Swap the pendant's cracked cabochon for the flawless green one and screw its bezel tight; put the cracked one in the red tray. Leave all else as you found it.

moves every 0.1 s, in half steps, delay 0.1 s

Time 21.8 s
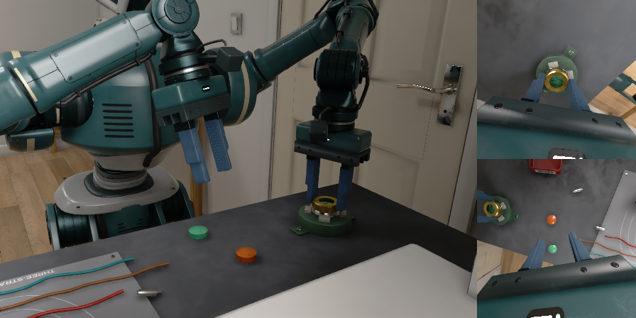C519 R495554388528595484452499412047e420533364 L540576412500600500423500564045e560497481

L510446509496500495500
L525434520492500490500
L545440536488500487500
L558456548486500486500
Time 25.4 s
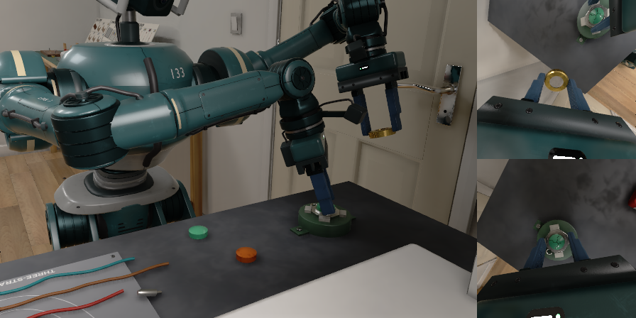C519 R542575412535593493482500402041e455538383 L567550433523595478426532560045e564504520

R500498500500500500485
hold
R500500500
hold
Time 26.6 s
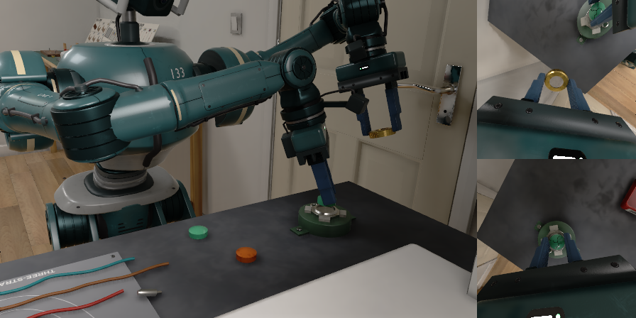C519 R541569409535593492480500402029e455534383 L567550433523595477426532560045e564504520

R499482412500518500500
R500494403500518500500
R500502397500520500500
R500502397499520498500
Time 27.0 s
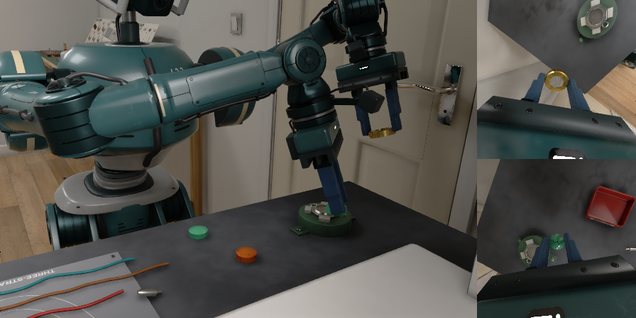C519 R541567388534593488466500406029e451533380 L567550433523595478426532560045e564504520

R500502397497520499500
R499504401498520501500
R499510412500516500500
R498518430500510500500
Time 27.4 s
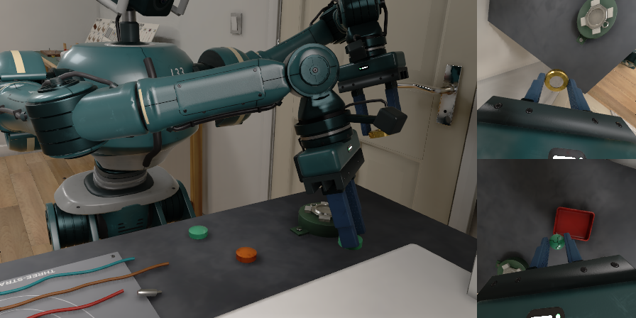C519 R541568366532593483453500412029e450533379 L567550433523595478426532560045e564504520

R499526460498506501500
R501526487
R501514497
R500504500
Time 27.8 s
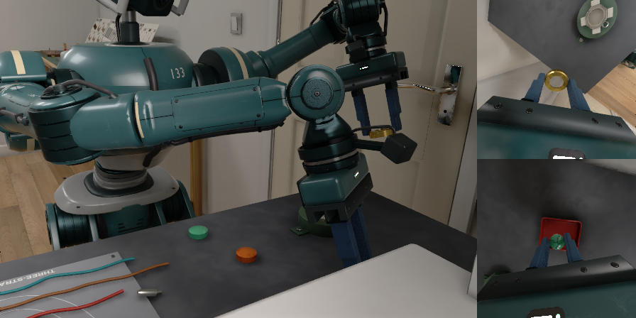C519 R541573361531593482451499413029e450535379 L567550433523595478426532560045e564504520

hold
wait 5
R504510494
R506520487
R504528490
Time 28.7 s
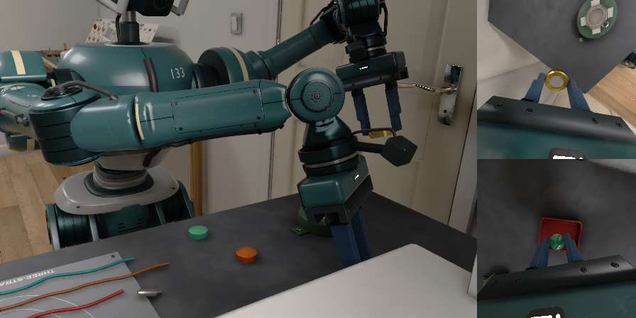C519 R542574360531593482451499413029e451536380 L566550433523595478426532560045e564504520

R502530495499502498500
R501526497
R501518497500500500510
R500508500501500502509
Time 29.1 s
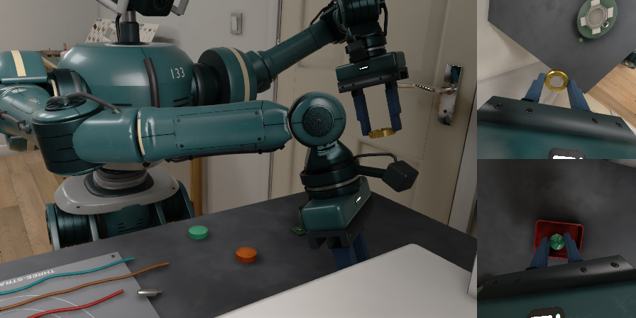C519 R542580359532593481450500413029e451539379 L567550433523595478426532560045e564504520

hold
hold
hold
hold
R500478500
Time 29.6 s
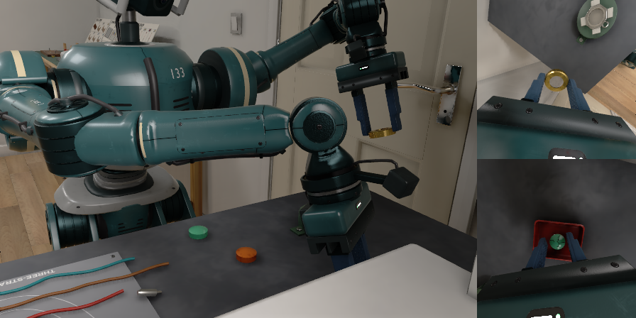C519 R542581359531593482450499413038e451539380 L567550433523595478426532560045e564504520

R496456501
R477444518
R454448536
R432468551500498500500
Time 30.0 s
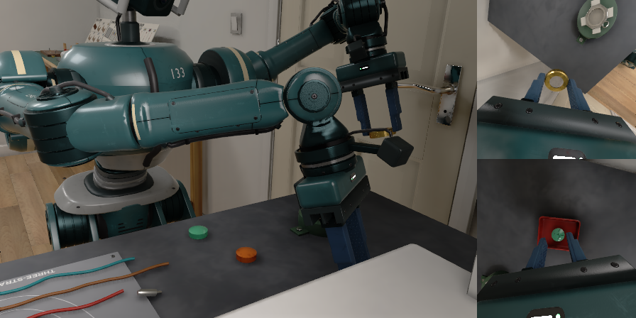C519 R537570363531593481450499413038e446534376 L567550433523595478426532560045e564504520

R419492561502496499504e429514453
R414504565503494501500
R412506565501494502507
R413506567501494502500
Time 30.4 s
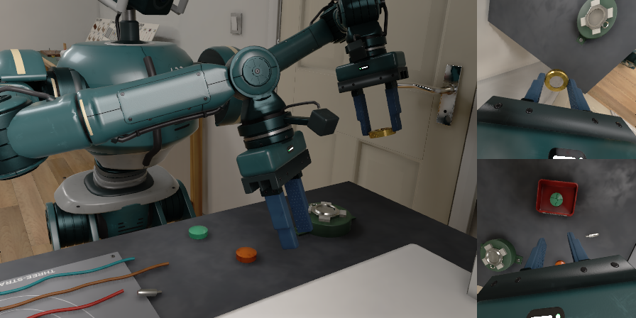C519 R519569377532593483454499411045e431537367 L567550433523595478426532560045e564503520

R413508567503496503500
R413508567503496503500
R413506567501494504500
R416506564501494504500
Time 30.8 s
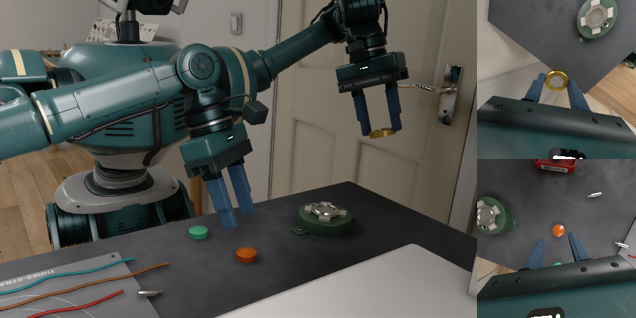C519 R500570391532594484457499410045e419538363 L567550433523595478426532560045e564503520

R422506559503496503500
R442504545503496501500
R463504530
R481504516
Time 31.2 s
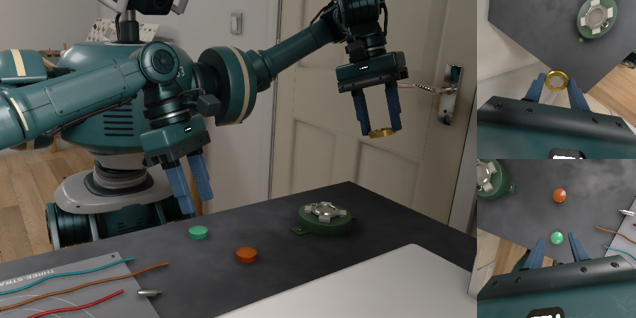C519 R487571401532594486460500408045e413539362 L566550433523595478426532560045e564503520

hold
hold
hold
R506516498
R511534496500500500497
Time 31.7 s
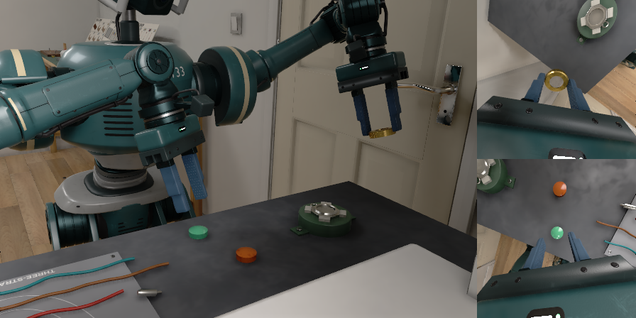C519 R486572402531594486460500408045e413540362 L566550433523595478426532560045e564503520

R513540495
R510538494
R509530494500500500500
R506520498
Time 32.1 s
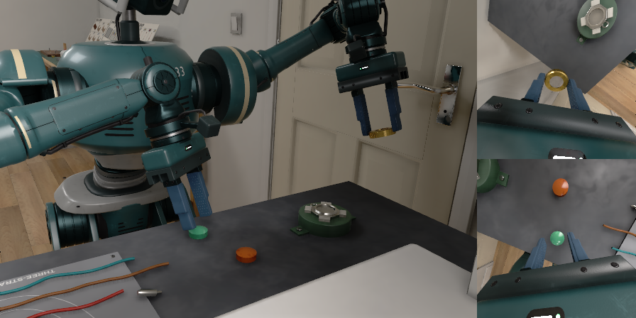C519 R488580401531594486460500408042e414544362 L567550433523595478426532560045e564503520

R504510499
hold
R500500500
R500500500500500500483
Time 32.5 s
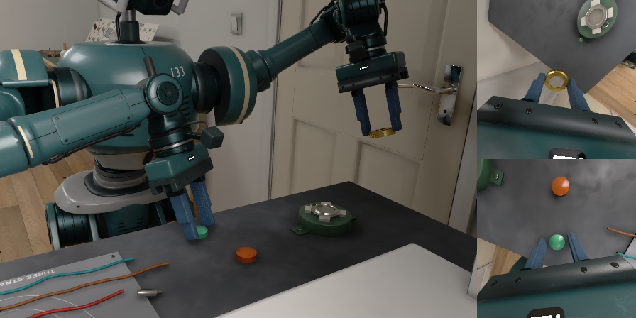C519 R489582400531594486460500408042e414545362 L566550433523595478426532560045e564503520

hold
hold
hold
hold
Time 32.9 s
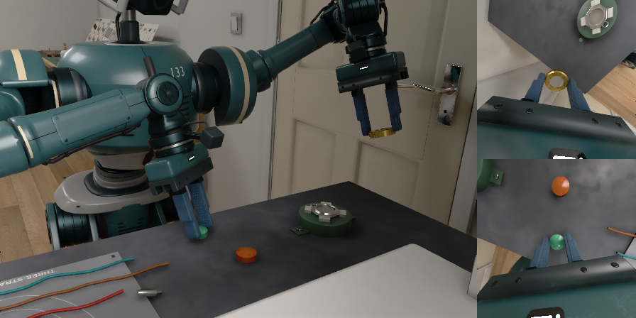C519 R489582400531594486460500408029e414545362 L567550433523595478426532560045e564503520

hold
R500480500500500500495
R503458501500498500500
R519438505500494500500
R540434510500492500500
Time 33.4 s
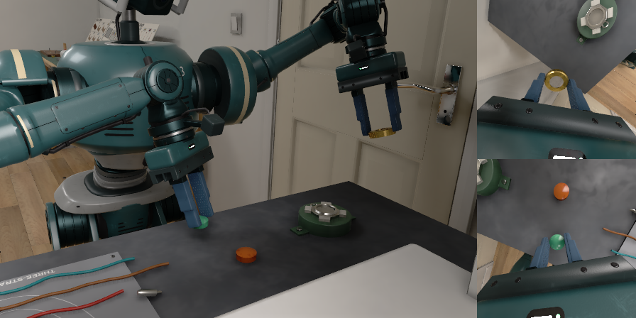C519 R491574401531594487462500408029e416541363 L566550433523595478426532560045e564503520

R569454517500490500500
R591480522500488500500
R600494524500488500500
R602498524499488498500
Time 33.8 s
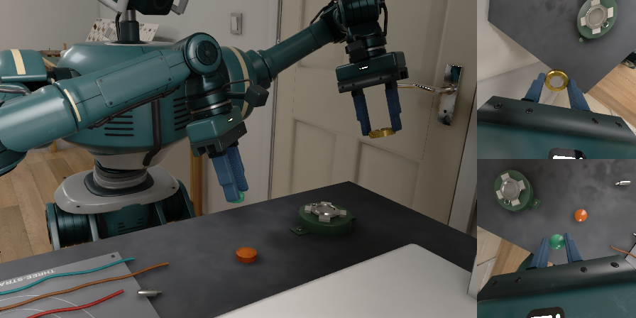C519 R509567405531594490469500405029e433536368 L567550433523595478426532560045e564503520

R602500524499488498500
R600500524499488498500
R595502522499488498500
R585504520499490498500
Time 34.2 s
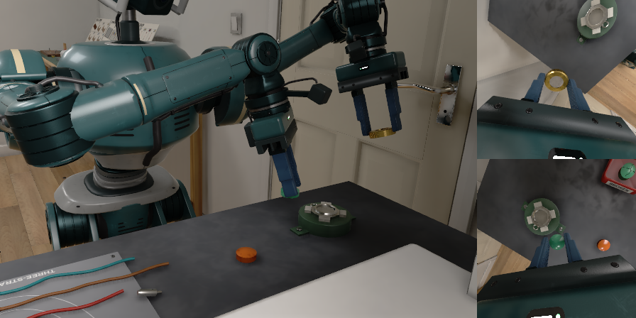C519 R531567410532594493478500402029e450534378 L567550433523595478426532560045e564503520

R566514514499494498500
R545526510
R524528506
R507524501
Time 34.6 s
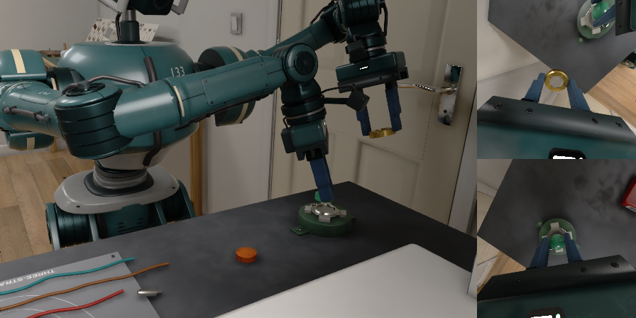C519 R541572413533594493481500402029e457535385 L567550433523595478426532560045e564503520

R502514499
R500504500
hold
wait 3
R499502498
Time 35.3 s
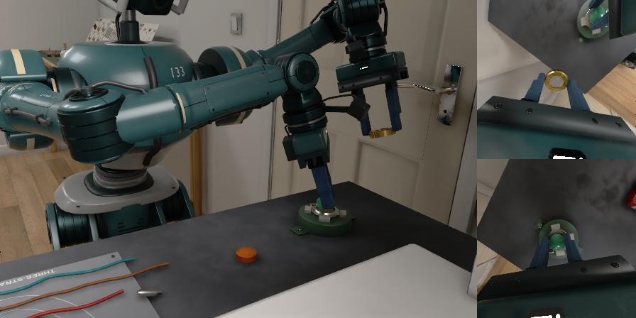C519 R542573413533594493481500402029e457536385 L567550433523595478426532560045e564503520

R499506498
R500508500
R500508500
R500506500
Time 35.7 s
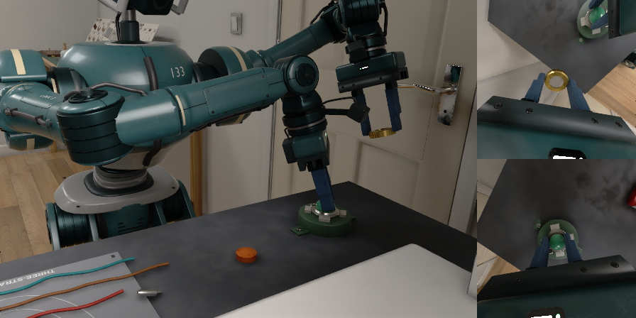C519 R542575412533594493481500402029e457537384 L567550433523595478426532560045e564503520

R500506500
hold
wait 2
R500502500500500500510
R500502500500500500509
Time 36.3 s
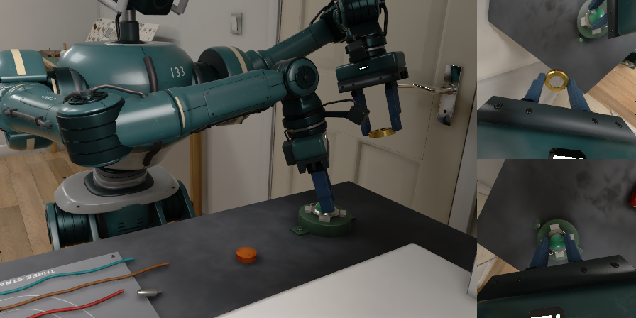C519 R542575412533594493481500402030e457537384 L566550433523595478426532560045e564503520

hold
hold
R500490500
R500472500
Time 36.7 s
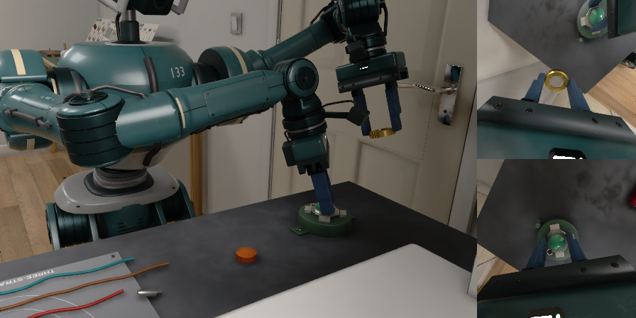C519 R542575412533594493481500402038e457537384 L567550433523595478426532560045e564503520

R488456492
R467444481500504500500
R442448469500510500500
R426464461501514502500
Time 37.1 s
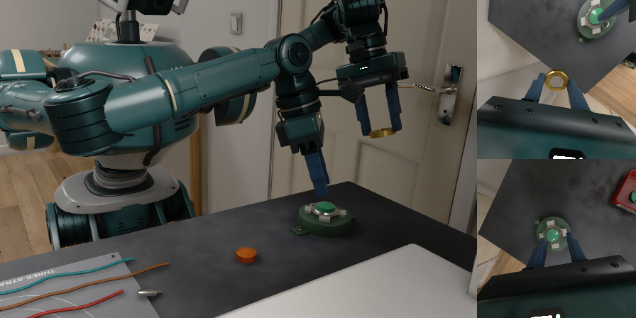C519 R535564409533594492477500403038e451532380 L567550433523595477426532560045e564503520

R418476456501516502500
R413478455501518502500
R412478453501518502500
R414478453501518502500
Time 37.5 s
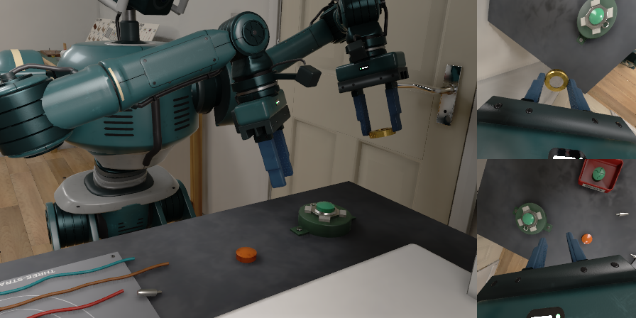C519 R516559399531594488465500406038e436530370 L567550433523595477426532560045e564503520

R415480454501516502500
R418480457501516502500
R432484465501514502500
R451490474501510502500e449480490
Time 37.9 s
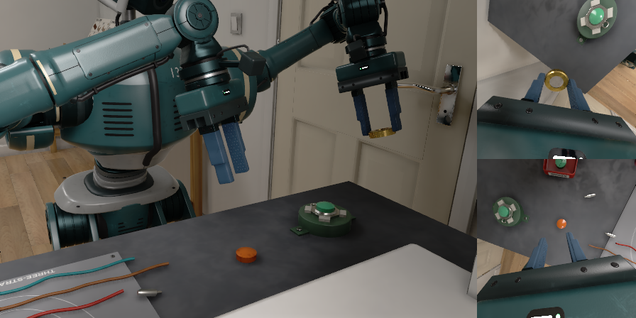C519 R499555390529594485454500411038e421530364 L566550433523595477426532560045e564503520

R473494485e464474497 L493504494501500502500
R489496494501502502500e485486500 L481510484504500505500
L464518469510500509500
L445528455514500514500
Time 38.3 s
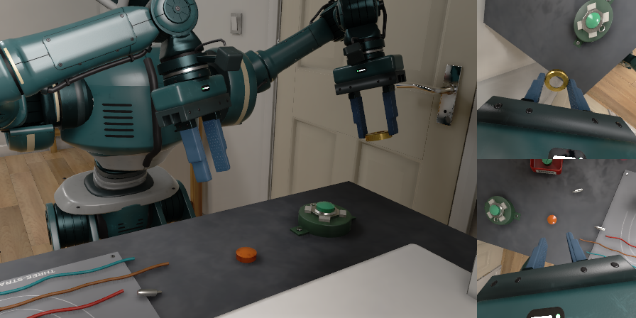C519 R495554388528595485452500412038e416526364 L564552431521596480426529560045e563502518

L433534447516502517500e493468412
L430536444517502521500e492478404
L431538446517500521500e490486405
L437538450514500518500
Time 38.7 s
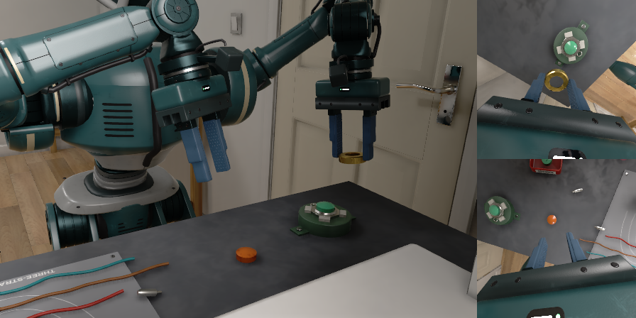C519 R495554388528595485452500412038e416526364 L547561418506600495423508563045e560494494

L451542459509500512500
L470548473504500505500
L486550486
L496546495
